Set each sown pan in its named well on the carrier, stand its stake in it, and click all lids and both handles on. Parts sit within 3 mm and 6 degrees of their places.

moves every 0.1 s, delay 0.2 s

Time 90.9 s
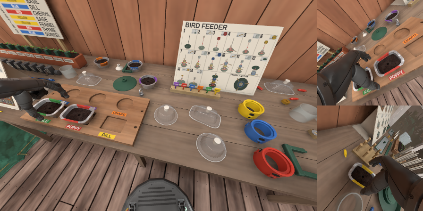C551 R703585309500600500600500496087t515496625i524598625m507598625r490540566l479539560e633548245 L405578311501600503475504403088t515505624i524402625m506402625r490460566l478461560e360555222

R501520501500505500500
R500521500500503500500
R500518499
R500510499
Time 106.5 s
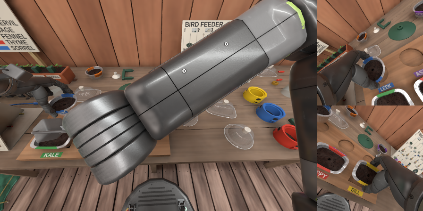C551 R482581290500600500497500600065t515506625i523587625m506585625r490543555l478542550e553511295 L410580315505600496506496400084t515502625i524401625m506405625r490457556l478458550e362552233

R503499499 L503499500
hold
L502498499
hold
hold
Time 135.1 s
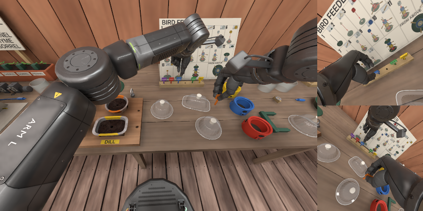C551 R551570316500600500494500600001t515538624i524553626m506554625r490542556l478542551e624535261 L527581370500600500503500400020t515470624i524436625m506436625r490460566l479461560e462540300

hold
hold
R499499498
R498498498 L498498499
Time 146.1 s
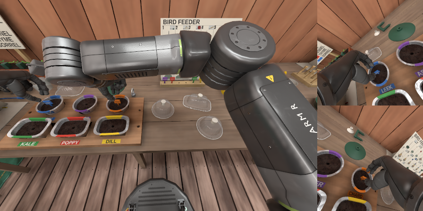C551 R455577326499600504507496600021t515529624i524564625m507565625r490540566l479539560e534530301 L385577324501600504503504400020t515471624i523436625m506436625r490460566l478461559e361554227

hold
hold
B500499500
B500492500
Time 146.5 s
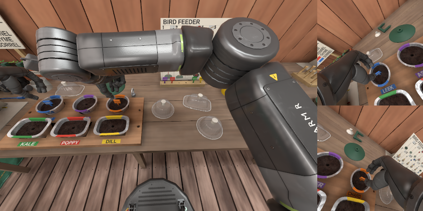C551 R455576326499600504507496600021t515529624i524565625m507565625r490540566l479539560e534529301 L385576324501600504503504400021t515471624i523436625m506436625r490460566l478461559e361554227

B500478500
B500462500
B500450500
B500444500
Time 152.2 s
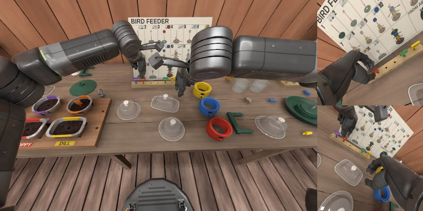C551 R519576328499600504507496600021t515529624i524565625m507565625r490540566l479539560e597534292 L478586368500600500499500400018t515469624i523437625m506437625r490460566l478461559e412545297

Lt500498500i500502500m500502500
Lt500501500i500500501
Lt500496500i500504500m500505500
Li500505500m500505500
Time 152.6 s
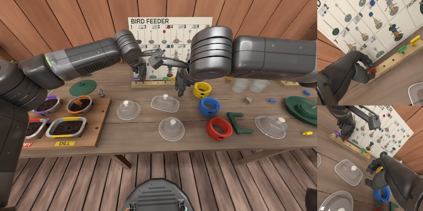C551 R519576328499600504507496600021t515529624i524565625m507565625r490540566l479539560e597534292 L478590368500600500498500400015t515468624i523439625m506438625r490460566l478461559e412547297

Li500506500m500505500
Lt500496500i500505500m500505500
Lt500496500i500506500m500505500
Lt500498500m500505500
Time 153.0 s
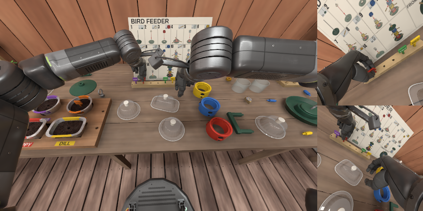C551 R519576328499600504507496600021t515529624i524565625m507565625r490540566l479539560e597534292 L478590368500600500498500400006t515464624i523443626m506443625r490460566l478461559e412547297

Lt500496499i500502499m500501499
Lt501491497i499503498m500502498r500500497l501500498
Lt501487495i499504497m500503497
Lt501489496r500500497l501500497
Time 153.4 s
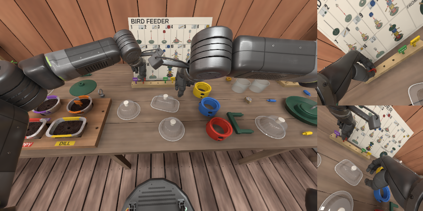C551 R519576328499600504507496600021t515529624i524565625m507565625r490540566l479539560e597534292 L478590368500600500498500400002t515464625i524447626m506447626r490460566l478461559e412547297

Lt501489496i498507498m499506497r500500497
Lr500500497l501500498
Lr500500497l500500498
hold
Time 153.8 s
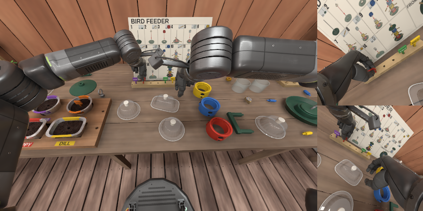C551 R519576328499600504507496600021t515529624i524565625m507565625r490540566l479539560e597534292 L478590368500600500498500400001t515462624i524446625m507446625r490460562l479461556e412547297

Lr500500497l500500498
L499492499
L499479499r500499498l500499498
L498463498e502479497
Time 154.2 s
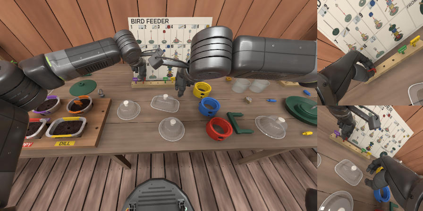C551 R519576328499600504507496600021t515529624i524565625m507565625r490540566l479539560e597534292 L478590368500600500498500400001t515462624i523447626m506446625r490460559l479461554e412547297

L494451495e500474495
R500499505 L484452487r499499499l500499499
R499500517500499500500 L469465476500499500500
R498501532499497500500 L457480468
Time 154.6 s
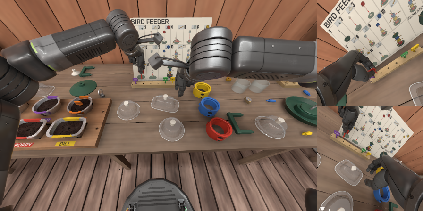C551 R519576328499600504507496600021t515529624i524565625m507565625r490540566l479539560e597534292 L477576367500600500498500400000t515462624i523447626m506446625r491459558l479460552e412541296

R497502543499496499500e493505506 L451491464m500505498r500499499l500499499
R498502551499496499500e489505508 L451497463
R498501554499496499500e485505510 L451499462499499500500
R498502554499496500500e483506511 L451499462
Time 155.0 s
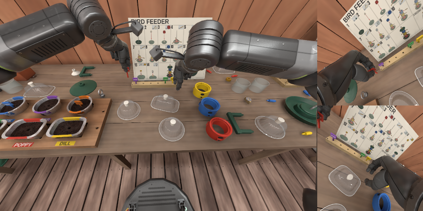C551 R519577341499600503503498600021t515529624i524565625m507565625r490540566l479539560e596536294 L461569355500600501499501400001t515462624i523447626m506446625r490458556l478458551e398538288

R498504552499496500500 L451499462
R499505545500496500500 L451500462
R499506533500497500500 L451500462e465509452
R500506520 L452499463499499500500e469510451
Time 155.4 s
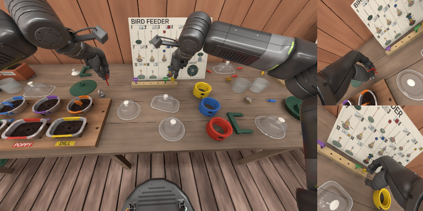C551 R518579364500600500497500600021t515529624i524565625m507565625r490540566l479539560e587539299 L439569339501600500500500400000t515462624i523447626m506446625r490458556l478458551e377542269

L453498463e473509449
R501500502 L452499462
L452499462
L452500463500499501500
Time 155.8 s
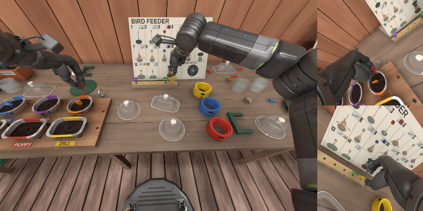C551 R518581369500600500496500600021t515529624i524565625m507565625r490540566l479539560e585540300 L423569327501600500501500400001t515462624i523447626m506446625r490458556l478458551e368545254

L452499464
L453499463
L452499463499499500500
L454504464
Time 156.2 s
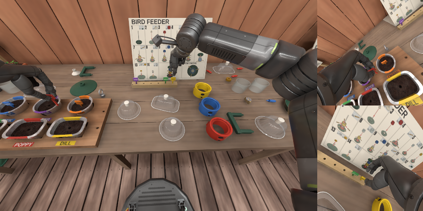C551 R518581370500600500496500600021t515529624i524565625m507565625r490540566l479539560e585540301 L404570313500600500502500400001t515462624i523447626m506446625r490458556l478458551e362551232

L456511466
L466517473e505515458
L478522483e505513470
L491519492
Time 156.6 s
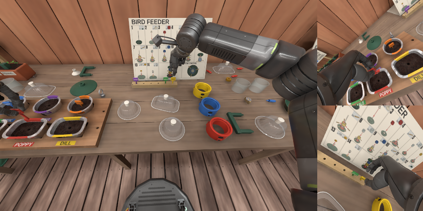C551 R518581370500600500496500600021t515529624i524565625m507565625r490540566l479539560e585540301 L385574299501600500503500400000t515462624i523447626m506446625r490458556l478458551e362559208

L498510497
hold
hold
hold
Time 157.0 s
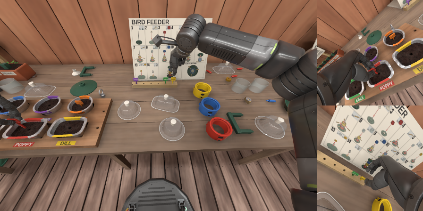C551 R518581370500600500496500600021t515529624i524565625m507565625r490540566l479539560e585540301 L382579297501600499502499400000t515462624i523447626m506446625r490458556l478458551e363561203

L501499499
L502499499
R502498499
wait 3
L500502498503498498500
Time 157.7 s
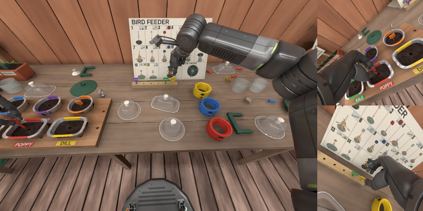C551 R518581370500600500496500600021t515529624i524565625m507565625r490540566l479539560e585540301 L382579297500600499502499400000t515462624i523447626m506446625r490458556l478458551e363561203

L500506497506496496500
L500512496505496497500
R501501498 L500515498
R502510498 L501516499
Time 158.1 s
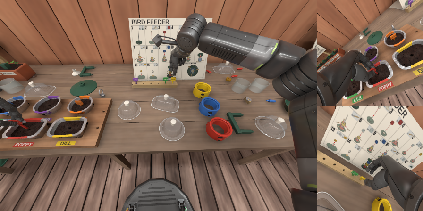C551 R518581370500600500496500600021t515529624i524565625m507565625r490540566l479539560e585540301 L382581296504600504506504400001t515462624i523447626m506446625r490458556l478458551e364562200

R503520498500499500500t500502500i500498500m500498500 L501516500
R502525498t501503500l500500499 L501510499
R501522499t501507499i499496499m500496499r500501498l500500498
R501515499t501500500i500499500m500499500r500501500l499500500
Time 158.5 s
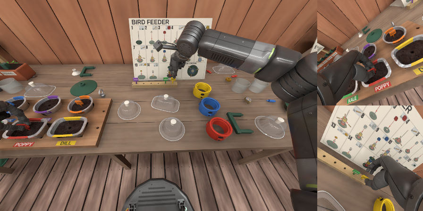C551 R519586369500600500495500600019t515530624i524564626m507564625r490540566l479539560e586542301 L382587296504600505507504400000t515462624i523447626m506446625r490458556l478458551e365562197

Rt500503499i499497499m500498499r500500499l500500499
R501500499t499498501i500501501m500501501r500500501l500500501
Rt499500500i500498500m500498500 Lt501492498i499505498m500504498r500499500
Rt500502501i500496501m500496501r500500501 Lt500497499i500502499m500501499
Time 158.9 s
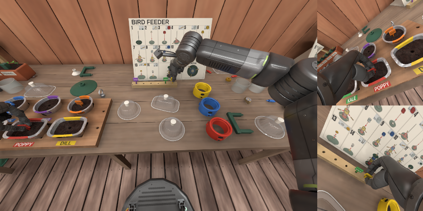C551 R519591370500600500495500600013t515533624i523561625m507561625r490540565l478539559e587546301 L382588296504600505507505400000t515462624i523447626m506446625r490458556l478458551e365562196

Rt500504500i500495500m500495500 Lt500501500i500499500m500499500r500501500
Ri500494500m500495500 Lt500501500i500498500m500498500r500501500
Rt500504500i500493500m500494500 Lt500502500i500498500m500498500
Rt500504500i500494500m500495500 Lt500502500i500497500m500497500
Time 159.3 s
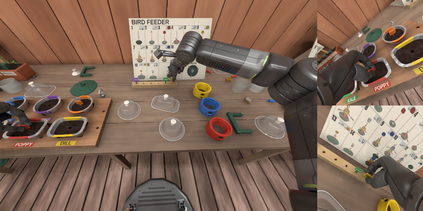C551 R519591370500600500495500600007t515535624i523557626m507557625r490540566l478539560e587546301 L382588296504600505507505400003t515464624i524446626m506445625r490458556l478458551e365562196

Rt500501500i500497499m500497500 Lt500505500i500493500m500494500r500500501l500501501
Rt500505498i499497498m499499498 Lt500506500i500491500m500493500r500502503
Rt501510497i499496498m499497498r500500497l501500498 Lt500504500i500494500r500501506l501502505
Rt502514495i499498498m499496497 Lr500501504l501501503
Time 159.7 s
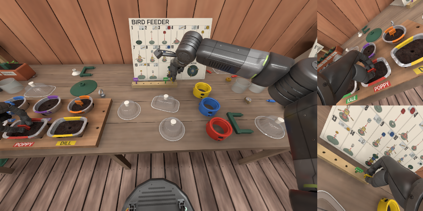C551 R519591370500600500495500600002t515535625i523551626m507554626r490540566l478539560e587546301 L382588296504600505507504400014t515468624i523439626m506439625r490459557l478459551e365562196

Ri500499499r500500497l501501497 Lr500500503l501501506
Ri500499499r500500497l501500497 Lr500500502
Rt503511496i500498498r500500497 Lr500500502l500501504
Ri499498498r500500497l500500498 Lr500500502l500500502
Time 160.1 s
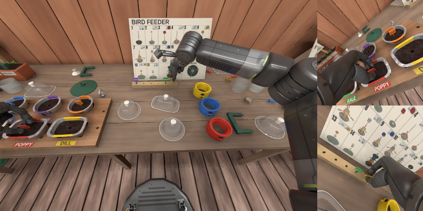C551 R519591369500600500495500600001t514536624i523550626m506554625r490540563l479539557e587546301 L382588296504600505507504400019t515470624i523436626m506437625r490460562l479460557e365562196

Lr500500502l500500501
Rt502512496i499499499m500495498r500500497l500500498 Lr500500502
R501492499 L502491499r500500502
R501480499i500499499r500501498l500501498 L502478500
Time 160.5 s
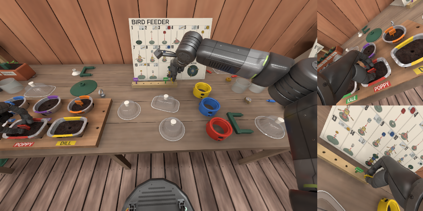C551 R519591369500600500495500600001t514536624i523550625m506554625r490540560l479539554e587546301 L382588296504600505507505400019t515470624i523436626m506437625r490460565l479461559e365562196

R503464498e498482498 L512470506t500501500i500499500m500499500
R505453495e500476495 L528472515
R514453488i500498499r499501499l500501499 L543480524m500499500
R528463477 L552489529
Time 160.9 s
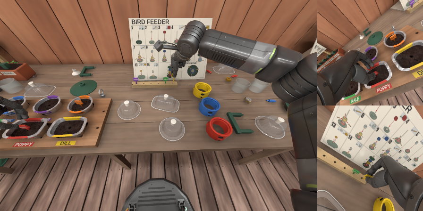C551 R519582369500600500495500600001t514536624i523550626m506553625r491541557l479540552e587543301 L384580298504600505507505400019t515470624i523436626m506436625r490460566l479461559e364561199

R540479467 L555496530
R545490463i499499499r500501499l500501499 L555498530499500501500
R546496461 L554499530
R546498461e545504464 L554500530
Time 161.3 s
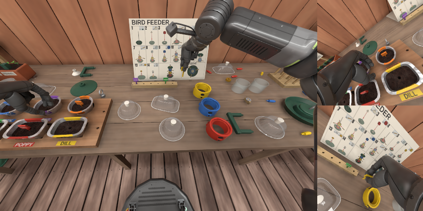C551 R530570360500600501495499600001t514536624i523550625m506553625r490542557l478541551e595537295 L404577309504600504507504400021t515471624i524435626m506436625r490460566l479461559e361556218

R545499461 L554499530500501500500e514482563
R544500462 L554499530
R539500467 L554499530
R531500473 L554500530500500501500
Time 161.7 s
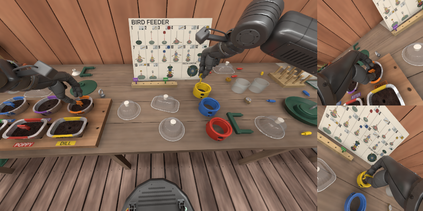C551 R547570345500600501495499600001t514536624i523550626m506553625r490542556l478542551e612539281 L424577321503600503506503400021t515471624i524435626m506435625r490460566l479461559e364550243

R519499483 L553500530e534488557
R509499491 L553500530e539486553
L552499530500500500500
L552499530
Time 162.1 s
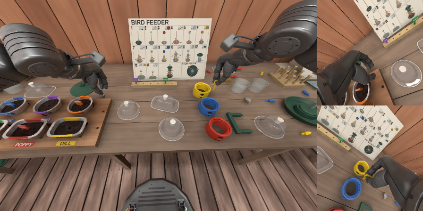C551 R557570336500600500495500600001t514536624i523550626m506553625r490542556l478542551e623542269 L447577335502600503506502400021t515471624i524435626m506435625r490460566l479461559e378542272

L553500530500500500500
L553500530500501500500
Rt503512496i500499499r500501500 L553499530e552493533
L552499530500500500500
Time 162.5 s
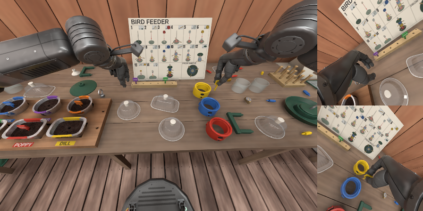C551 R558570336500600500495500600001t514536624i523550626m506553625r490542556l478542551e623542269 L468577346501600501505501400021t515471624i524435626m506435625r490460566l479461559e396540288

L553499530500500500500
R499498499 L552499530
L552499530
L550500529501501500500e560500513
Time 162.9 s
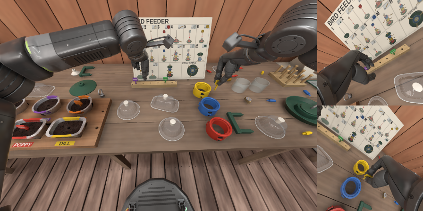C551 R557569336500600500495500600001t514536624i523550626m506553625r490543556l478542551e622542268 L489577358501600500505500400021t515471624i524435626m506435625r490460566l479461559e418538298

L543503525e555501509
L532506519501500500500
L519506512501500500500
L507503505
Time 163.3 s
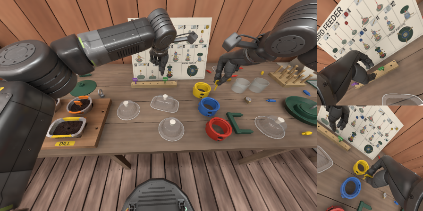C551 R557570336500600500495500600001t514536624i523550626m506553625r490543556l478542551e622542268 L504578367500600500504500400021t515471624i524435626m506435625r490460566l479461559e435538301

hold
hold
L499498499500500500500
hold
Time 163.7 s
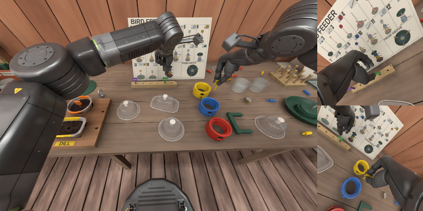C551 R557569336500600500495500600001t514536624i523550626m506553625r490543556l478542551e622542269 L508580370500600500504500400021t515471624i524435626m506435625r490460566l479461559e442540302

hold
hold
hold
L497498499
R498499499 L497498499
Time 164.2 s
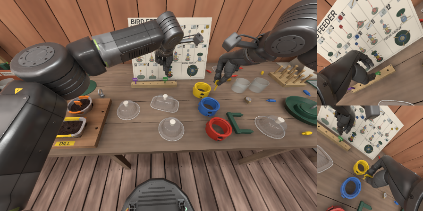C551 R557570336500600500495500600001t514536624i523550626m506553625r490543556l478542551e622542268 L508580370500600500504500400021t515471624i524435626m506435625r490460566l479461559e442540302

L497498499
hold
hold
hold
